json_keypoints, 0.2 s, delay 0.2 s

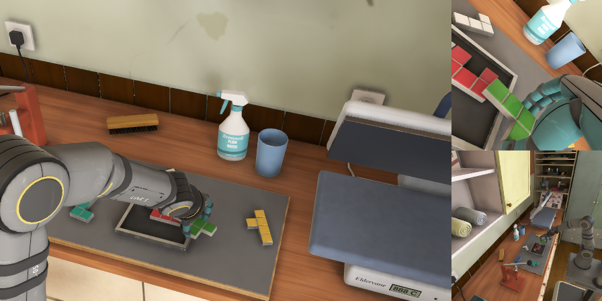R 459 -121 929, 0 0 -100, 98 -22 0, 44, tips 12 11 104, 17 67 105, 3 67 106. Base. Camera -159 -302 1656, 76 16 -62, 26 -96 8
{"arm": {"points": [459.0, -121.0, 1049.5, 427.6, -114.4, 929.5, 489.9, -128.4, 929.4], "thumb": [12.2, 10.8, 104.4], "index": [17.2, 67.2, 105.4], "middle": [3.4, 67.3, 105.6]}, "base": [0.0, 0.0, 0.000]}

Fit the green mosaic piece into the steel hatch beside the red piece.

{"arm": {"points": [462.7, -108.9, 1049.5, 443.5, -94.1, 929.4, 483.1, -123.2, 929.6], "thumb": [12.8, 28.7, 101.5], "index": [16.9, 56.7, 104.2], "middle": [3.6, 59.9, 104.2]}, "base": [-0.1, -0.1, 0.000]}
